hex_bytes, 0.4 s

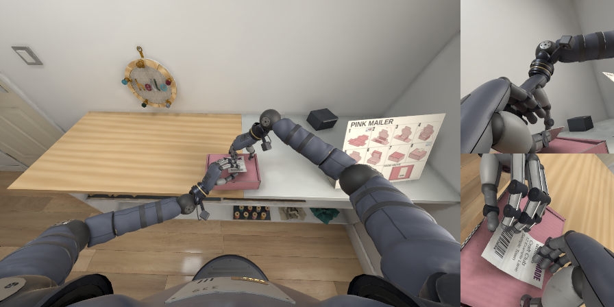R 56 539 427, 11 99 0, -99 11 7, 48, tips 15 16 124, 21 79 125, 4 78 125, -12 78 121, -28 80 109. L 21 513 344, 84 33 44, -9 87 -48, 18, tips 15 -30 124, 21 -63 126, 4 -63 126, -13 -64 122, -28 -65 110. Base. Head 0 50. Camera 632, 0 76 64, 100 0 0

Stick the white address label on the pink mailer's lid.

80080080080080080075D8008008007FB7EF80580080080080080080080080080086881A6F4800800800D00800800800800800800800800800800800800800800800800800800800800
